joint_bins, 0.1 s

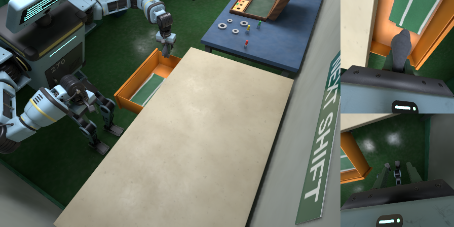R joints 108 45 -75 121 87 -100 75, 427 -182 929, 1 0 -100, 0 -100 0, 50. L joints 94 74 -69 103 83 -89 -53, 467 445 867, 1 0 -100, -99 -15 -1, 20. Torso joints 389. Base. Camera 1056 -452 1730, -32 47 -82, 86 50 -5

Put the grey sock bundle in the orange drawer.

128 128 128 128 128 128 128 116 120 127 125 127 123 138 123 25 128 128 128 128
